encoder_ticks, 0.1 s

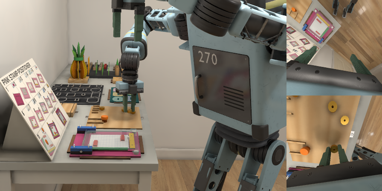R joints 76 99 -105 139 59 -62 -33, 192 -409 874, -1 0 -100, -99 15 1, 24. L joints 112 0 -67 76 95 -114 79, 430 -43 1228, 0 0 -100, 0 100 0, 110. Torso joints 498. Base. Camera 979 879 1325, -54 -81 -25, -84 55 4
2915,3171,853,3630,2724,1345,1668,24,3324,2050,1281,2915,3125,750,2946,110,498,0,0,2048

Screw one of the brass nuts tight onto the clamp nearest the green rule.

2933,3074,908,3609,2766,1279,1541,18,3324,2050,1282,2915,3125,750,2945,110,498,0,0,2048
